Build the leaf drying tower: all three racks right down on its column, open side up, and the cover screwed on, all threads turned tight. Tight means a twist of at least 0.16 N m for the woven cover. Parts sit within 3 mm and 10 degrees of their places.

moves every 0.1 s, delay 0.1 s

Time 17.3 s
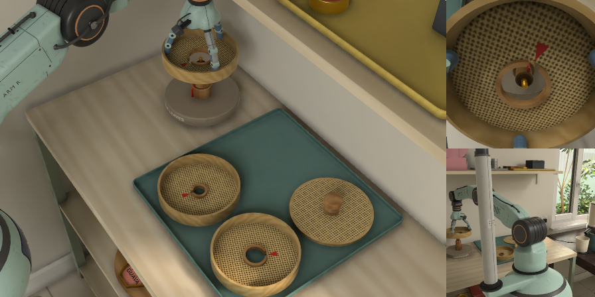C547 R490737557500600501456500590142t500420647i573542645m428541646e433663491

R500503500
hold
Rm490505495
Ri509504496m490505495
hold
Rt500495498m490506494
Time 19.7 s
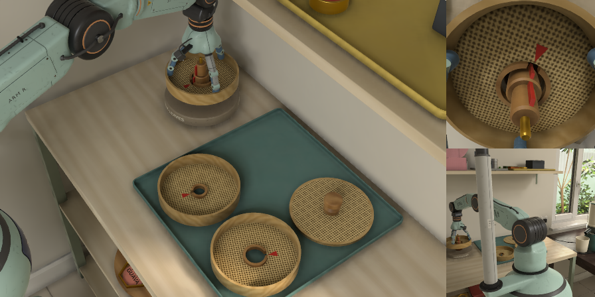C547 R490755558501600501456500590142t500421647i573541646m426542645e435672493

R500500500
R499502499499501500500
R498504499499502500500m491506495
R499505500i508506494
R500505500500501500500
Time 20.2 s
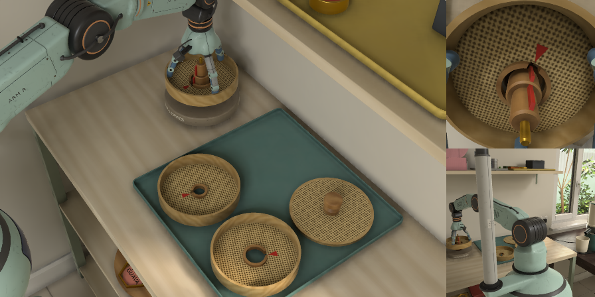C547 R490756558501600500457501590142t500421647i573541646m427543645e434673493

R500507500t500491496m492505495
R500508500i508506494
R500510500
R500511500i509507495
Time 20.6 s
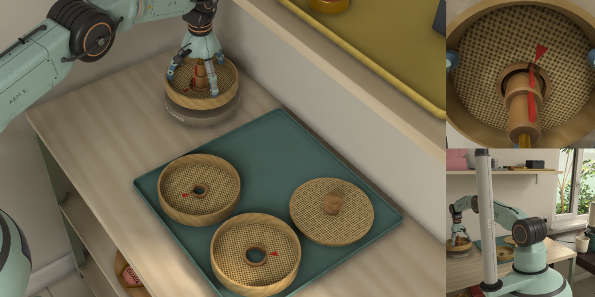C547 R490759558501600500458501591142t500421647i573541645m426542645e435675493

R500512500i509507495
R500511500
R500508500t500492497m493505496
R500505500
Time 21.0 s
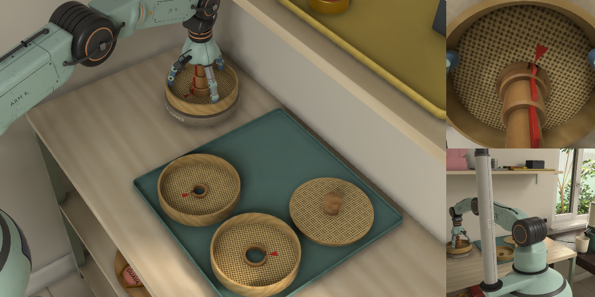C547 R490764558501600500458501591142t500421647i573542645m426542645e435678494

R500503500
hold
hold
R500500500t500501500i501502499m500501500
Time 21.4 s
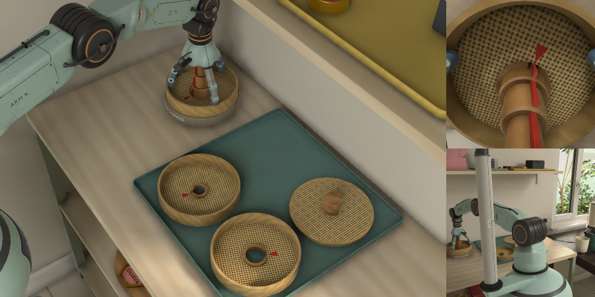C547 R490765558502600500458501591142t500421647i573542645m426542645e435678494

R500499500t500502500i498500501m503499501
R500498500i498499501m503498502
R500495500t500503500i492495501m508495501
R500486500t500515503i482489506m518489506
R500476500500501500500t500502500i496497500m504498500
